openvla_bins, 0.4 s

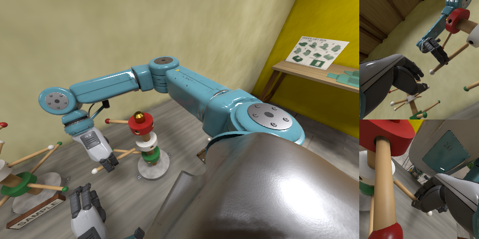R -227 139 405, -5 67 74, 64 59 -49, 7, tips 16 36 124, 21 58 125, 5 58 126. L -269 217 358, -57 -36 74, 20 81 55, 20, tips 15 -29 124, 21 -64 126, 4 -64 125. Base. Head -60 44. Camera 596, 0 -72 -69

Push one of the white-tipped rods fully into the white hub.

129 127 129 127 124 127 0 128 128 128 128 128 128 128 128 128 128 128 128 128 128 128 52 128 128 128 128 128 128 128 128 128 128 128 128 128 128
